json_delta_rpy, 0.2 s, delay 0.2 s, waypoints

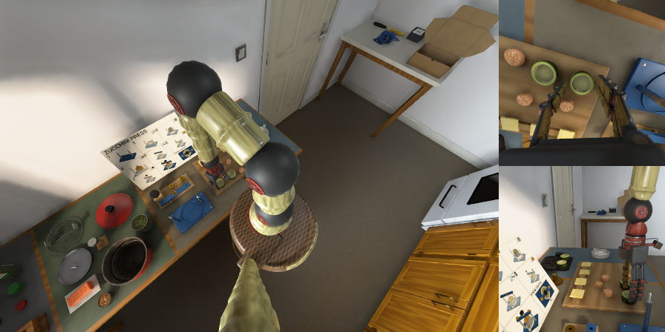R 377 -3 57, 0 0 -100, -18 98 0, 67. Base. Camera 17 145 986, 29 -33 -90, -75 -66 0

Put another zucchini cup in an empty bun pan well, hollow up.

{"arm": {"position": {"x": -0.2, "y": -0.5, "z": -14.1}, "rotation": {"roll": 0.0, "pitch": 0.0, "yaw": -0.8}, "grip": 0.38}}
